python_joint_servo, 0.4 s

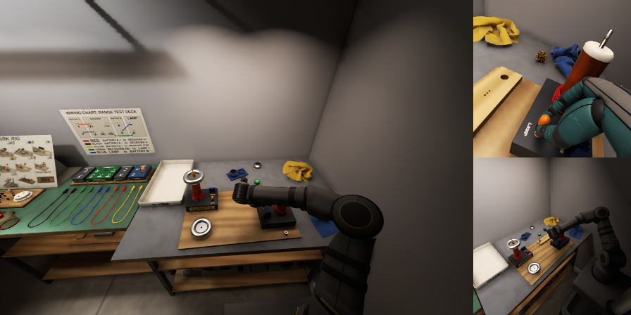R joints 46 52 80 114 -92 94 166, 492 0 936, 42 -2 -91, -6 -100 0, 2, tips 13 29 104, 15 48 106, 6 38 53. Torso joints 521. Base. Head -3 34. Camera 28 153 1512, 82 -5 -56, -6 -100 0
arm.servo_j([0.803, 0.906, 1.405, 1.993, -1.610, 1.643, 2.901])
arm.gripper.move(0.002)
arm.move_thumb(0.013, 0.029, 0.104)
arm.move_index(0.015, 0.048, 0.106)
arm.move_middle(0.006, 0.038, 0.053)
torso.move(0.521)
base.move(0.000, 0.000, 0.000)
head.move(-0.059, 0.599)

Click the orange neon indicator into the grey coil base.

arm.servo_j([0.785, 0.924, 1.366, 1.998, -1.628, 1.625, 2.927])
arm.gripper.move(0.000)
arm.move_thumb(0.016, 0.044, 0.098)
arm.move_index(0.016, 0.033, 0.099)
head.move(-0.061, 0.599)
